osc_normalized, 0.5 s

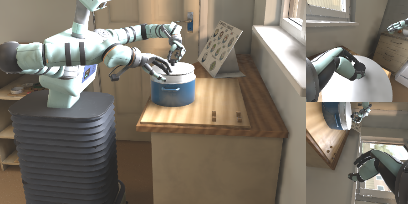R 519 -337 264, 76 0 -64, 22 94 26, 31, tips 13 18 105, 18 61 105, 3 62 106. L 501 90 202, -38 -67 -64, -87 50 -1, 17, tips 12 -19 104, 12 -60 105, 6 -38 53. Base. Camera 648 -1375 589, -15 92 -37, 99 15 -3

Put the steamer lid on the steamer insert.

[0.000, 0.000, 0.000, 0.000, 0.000, 0.000, 0.24, 0.000, 0.000, 0.000, 0.000, 0.000, 0.000, 0.000, 0.000, 0.000, -0.003, 0.004, -0.047, 0.000, 0.000, 0.000, 0.94, 0.000, 0.000, 0.000, 0.000, 0.000, 0.000, 0.000, 0.000, 0.000, 0.000, 0.000, 0.000]
